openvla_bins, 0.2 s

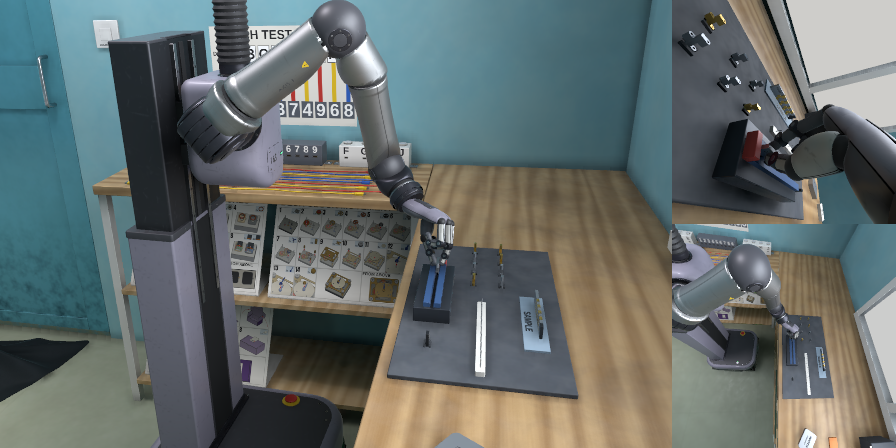R 183 64 1133, 1 100 -7, 80 -5 -59, 0, tips 14 33 104, 19 45 105, 6 37 63, -8 34 56. Base. Camera 537, -3 -93 -37

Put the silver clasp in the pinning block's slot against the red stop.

128 128 128 128 128 128 23 136 115 129 129 136 130 128 128 128 128 128 128 128 128 128
